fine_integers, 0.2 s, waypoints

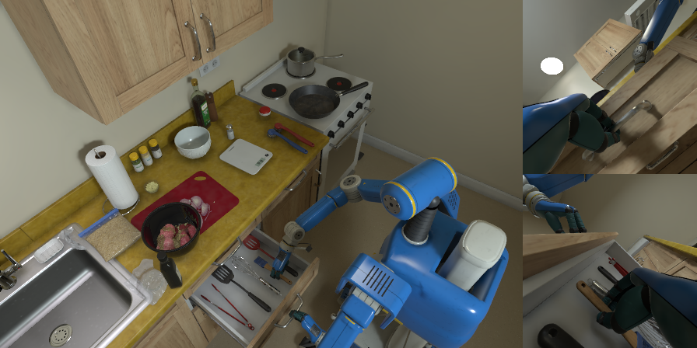R 458 192 41, 0 16 -99, -2 99 16, 12, tips 16 32 124, 21 59 125, 4 59 125. L 308 292 32, 90 1 -43, -43 -1 -90, 0, tips 16 -42 123, 21 -50 125, 6 -47 122. Base. Camera 0 738 1513, 46 -49 -74, -77 -64 -6
45760,19217,4123,267,-31278,-2518,1198,1579,3178,12415,2075,5890,12521,387,5863,12542,30787,29245,3229,-15464,15174,-9646,0,1569,-4236,12338,2119,-5009,12524,561,-4675,12208,0,0,0

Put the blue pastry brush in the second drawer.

45742,19296,2467,254,-31303,-2527,0,1562,4386,12036,2096,5223,12269,416,5368,12331,30679,29420,3082,-15421,15204,-9582,0,2168,-7235,10840,1837,-2214,10873,517,-4188,11923,0,0,0
